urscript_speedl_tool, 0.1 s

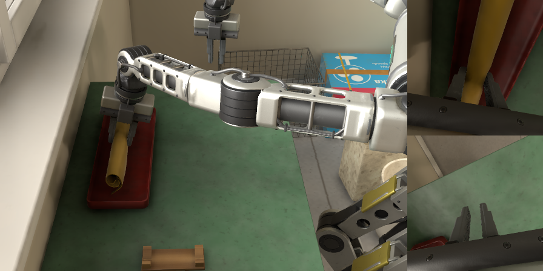R 33 739 1289, 0 100 0, 99 0 -16, 18. L -191 789 1011, -24 97 0, 97 24 2, 31. Base. Camera 1631, 0 61 79, 100 0 0

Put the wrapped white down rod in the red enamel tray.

speedl(in_tool([0.000, 0.000, 0.000, 0.00, 0.00, 0.00]), a=5) # right
rq_move(213) # right
speedl(in_tool([0.001, 0.061, 0.063, 0.00, 0.00, 0.00]), a=5) # left
rq_move(207) # left
set_base([0.000, 0.000, 0.00])
